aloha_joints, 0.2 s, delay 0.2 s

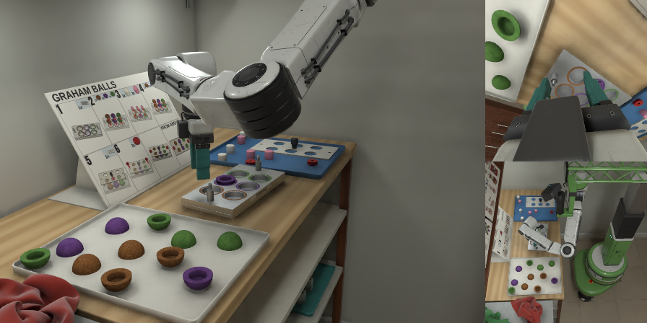R joints -87 61 104 121 -58 -94 -77, 629 93 94, 0 0 -100, 64 -77 0, 66. Torso joints 540. Base. Camera 128 958 448, 39 -86 -32, -91 -41 -1
[-1.511, 1.063, 1.811, 2.117, -1.016, -1.645, -1.340, 0.70, 0.540, 0.000, 0.000, 0.000]

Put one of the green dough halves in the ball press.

[-1.638, 1.129, 1.783, 1.949, -1.082, -1.551, -1.058, 0.70, 0.540, 0.000, 0.000, 0.000]
